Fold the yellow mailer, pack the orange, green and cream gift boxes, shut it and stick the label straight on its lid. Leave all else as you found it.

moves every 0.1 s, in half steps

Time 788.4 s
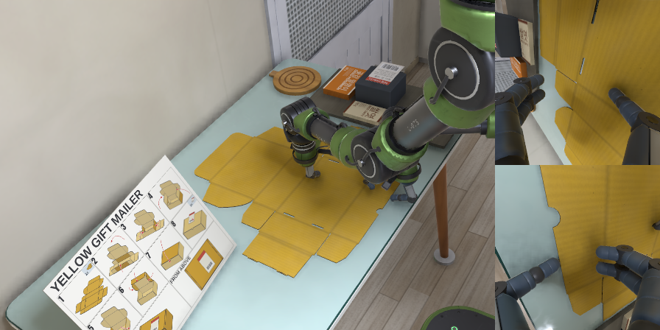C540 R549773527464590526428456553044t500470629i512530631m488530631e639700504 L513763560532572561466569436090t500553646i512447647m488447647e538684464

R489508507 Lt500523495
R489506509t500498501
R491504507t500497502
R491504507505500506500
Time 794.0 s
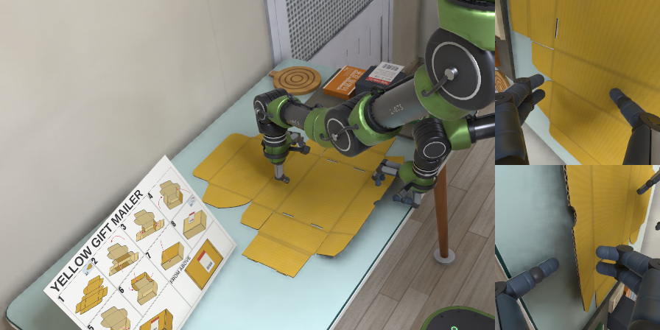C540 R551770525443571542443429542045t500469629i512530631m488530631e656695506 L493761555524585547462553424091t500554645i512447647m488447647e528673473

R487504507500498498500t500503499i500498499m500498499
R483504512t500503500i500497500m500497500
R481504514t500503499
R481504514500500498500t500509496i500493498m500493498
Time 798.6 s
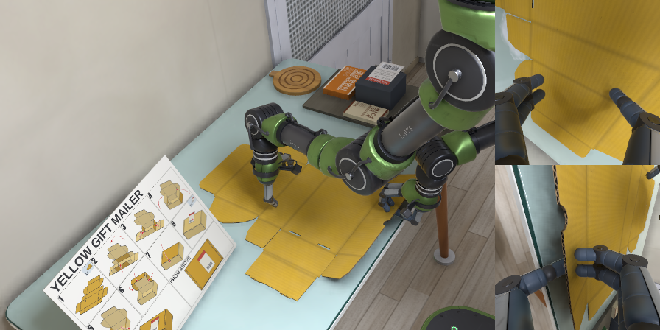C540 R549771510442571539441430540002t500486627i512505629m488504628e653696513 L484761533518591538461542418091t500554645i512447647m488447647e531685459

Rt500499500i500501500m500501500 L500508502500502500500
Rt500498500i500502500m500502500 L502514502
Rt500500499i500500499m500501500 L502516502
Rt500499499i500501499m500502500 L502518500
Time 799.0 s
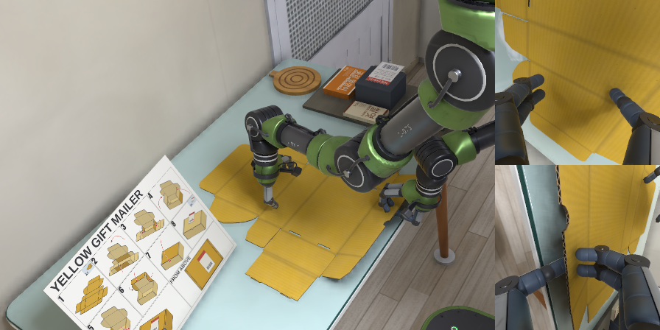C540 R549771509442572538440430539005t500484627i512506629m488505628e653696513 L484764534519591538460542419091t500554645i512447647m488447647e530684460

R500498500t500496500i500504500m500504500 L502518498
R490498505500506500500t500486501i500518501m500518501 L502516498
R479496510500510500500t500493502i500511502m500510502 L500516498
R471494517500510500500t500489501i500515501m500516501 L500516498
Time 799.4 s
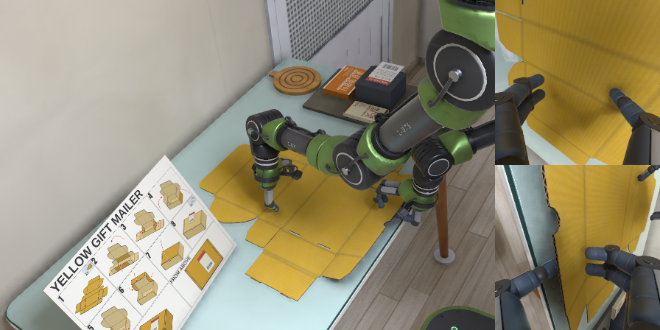C540 R547771511443572540441430541027t500474629i512518630m488517630e651697512 L484767534519591538460542418090t500553645i512447647m488447647e530683461

R471492517t500493501i500510500m500511501 L500518498
R481492514t500496500i500509500
Rt500500501
Lt500504501
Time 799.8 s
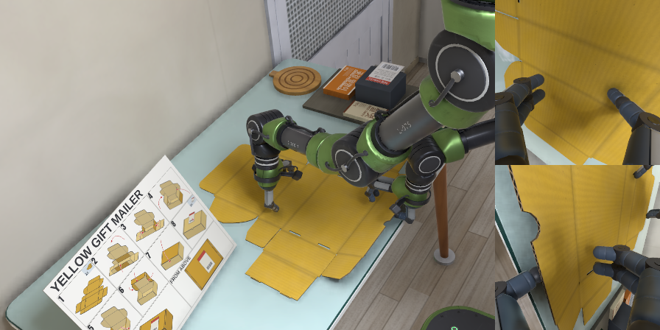C540 R544770513444572541442430542041t500469629i512527630m488527630e648698511 L484767533518592536460540418087t500551645i512447647m488447647e529682462

R498500500t500502500
Rt500502500m500501500 Lt500505501
R498498500t500499500i500503500m500503500 Lt500506500
R498484502498504498500
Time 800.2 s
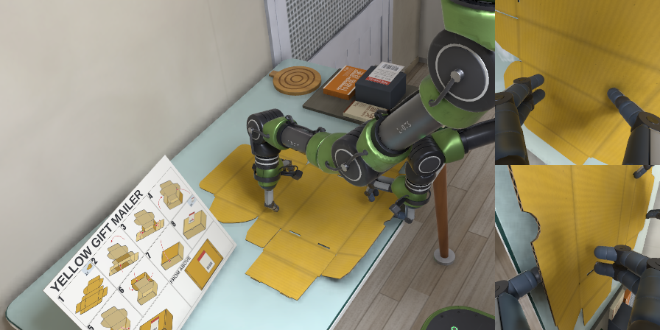C540 R544770513444572541442430542042t500470630i512529630m488528630e648698511 L484767534518592536460540417088t500552646i512447647m488447647e529682462

R499468506498506496500t500498500 Lt500507500
R493444509498506496500
R487424513497504494500 Lt500507500
R476406518 Lt500508500
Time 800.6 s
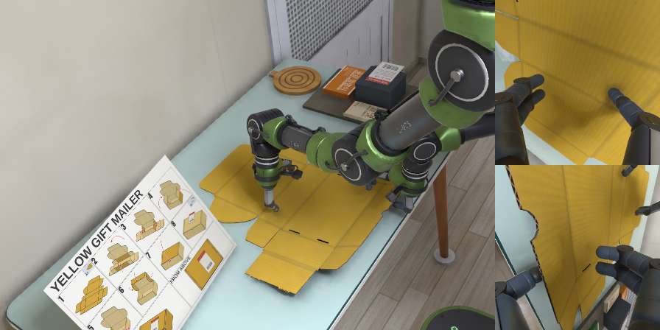C540 R543760515447574541441433545046t500468630i512531630m488530630e648698510 L484767534518592536460540417089t500552646i512447647m488447647e529682462

R468398525495500494500
R457392532t500501499
R448392539 Lt500508500
R438396546502502504500t500502499 Lt500508499
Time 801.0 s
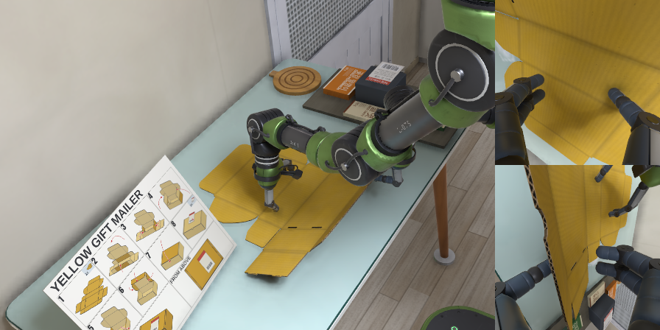C540 R536742520448576540440435546047t500467630i512531630m488530630e641699507 L484767534518592536460540417089t500553646i512447647m488447647e529682462

R431404551507502505500 Lt500509499
R425416555509502507500
R423426558509500509500t500503499
R425440557509500509500 L502516498t500509499
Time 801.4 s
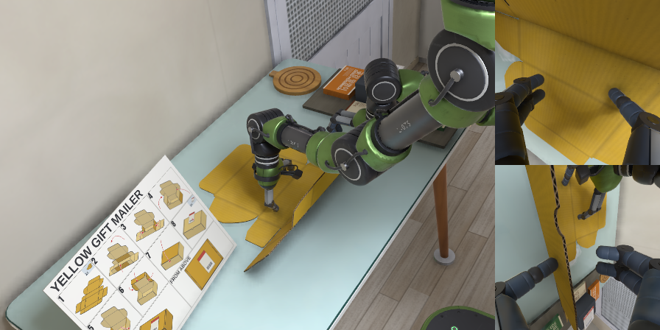C540 R524727530444571543444430544046t500468629i512531630m488530630e628701507 L484767534518592536460540417089t500553646i512447647m488447647e529682462

R429452555507500509500
R438464548507502507500 Lt500510499
R455478534505500506500
R498500500502500502500t500502500
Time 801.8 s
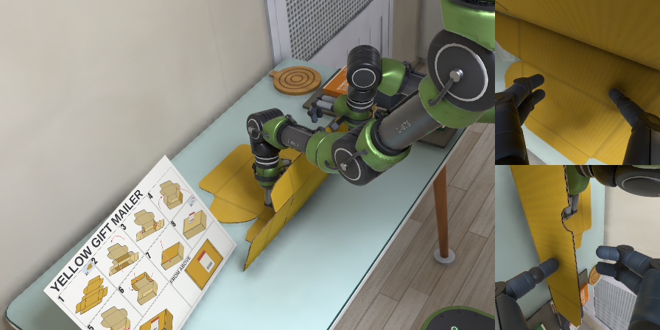C540 R514722537442568545446426542045t500469629i512531630m488530630e617700508 L484767534518592536460540417089t500553645i512447647m488447647e529682462

R543524464498500496500
R586558429493500491500 Lt500511499
R608586413491500489500
R612612411491500489500
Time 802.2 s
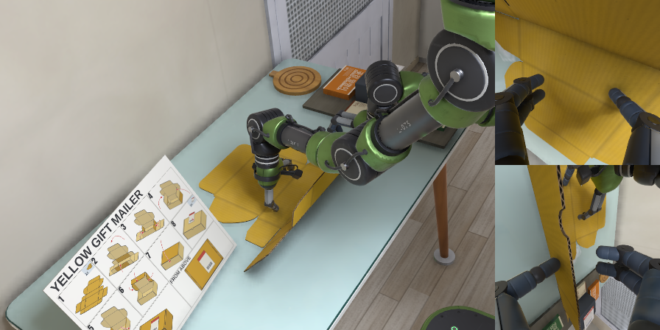C540 R528732526445572543443430544043t500470629i512531630m488530630e629701507 L484767534518592536460540417090t500553646i512447647m488447647e529682462

R609622417t500499500 L504510498
R601608422 L510480497508502497500t500511499
R597578426500500502500 L522448496510500497500
R584526434503500506500 L548426493516498494500
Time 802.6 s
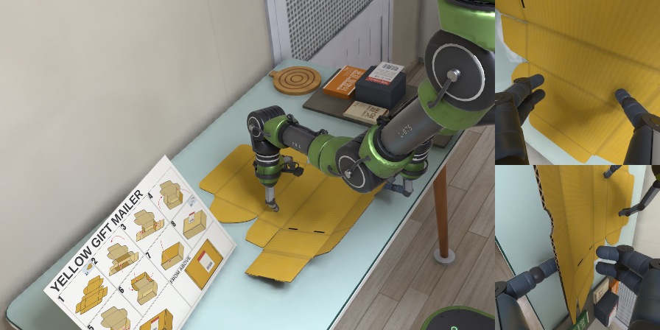C540 R545749513447573542442432545044t500469629i512531630m488530630e648698510 L485762534518590538461543418100t500563645i512447647m488447647e531684460

R574480451505502508500t500496503i500503503m500504503 L572418493519498492500t500495500
R567448504503514510500 L594428491521498490500t500491501
R562438558501524510500t500496503i500503503m500504503 L598436493521498490500
R554440597495520513500t500495505i500504505m500504505 L592444493521496490500
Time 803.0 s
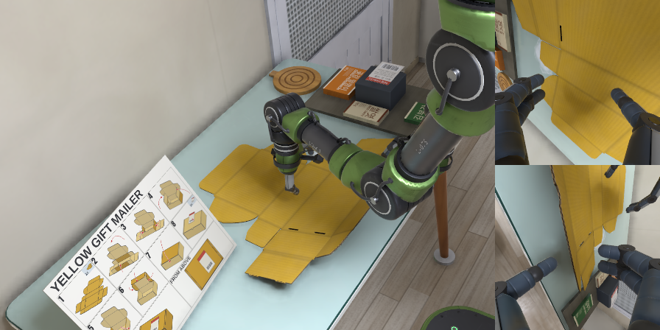C540 R556741515446570548450428549052t500465632i512534633m488534633e660694515 L500750533521584549464554423092t500556646i512447647m488447647e541692449

R545446608493506515500 L586448494519496490500t500498500
R520462607496488516500t500498503i500502503m500502503 L584454492519498490500
R488480606502472520500 L585462488517498492500
R456498605508460523500t500501500i500499500 L587476482518498494500
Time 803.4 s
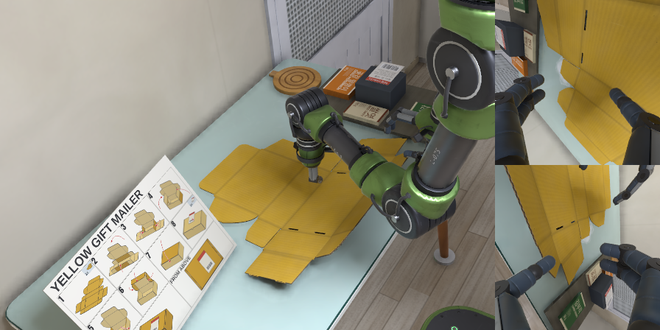C540 R558735534436565541454425547058t500462636i512537637m488537637e669689497 L515742532524578558469563429091t500554645i512447647m488447647e549697439

R432512607515448529500t500504499i500497499m500497499 L580510472516498500500
R418520608523436530500t500501499i500499499m500499499 L575542463517500510500
R416524607531428529500t500504499i500497499m500497499 L566562459520502524500
R417524602537426527500t500501496i500498496m500498496 L558564460528502540500
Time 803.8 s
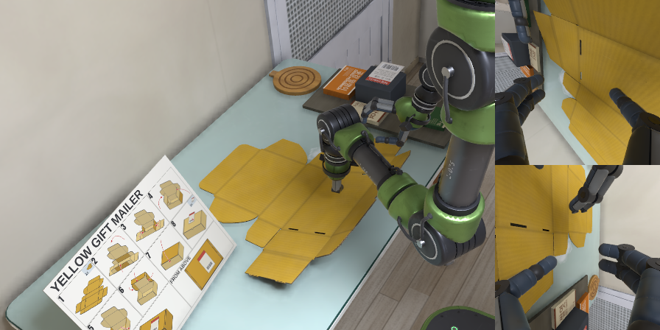C540 R544738552415548519455413519053t500465635i512535636m488535636e651695486 L527749527518573566463567436091t500554645i512447647m488447647e558700425

R425522594542426522500t500503499i500498499m500498499 L552562461535502551500
R426522587544426520500t500500496i500499496m500499496 L549562463540504558500
R427524581546426518500t500503499i500499499m500498499 L543564466540506560500
R427530575546426514500t500499499i500501499m500501499 L537566470538506559500
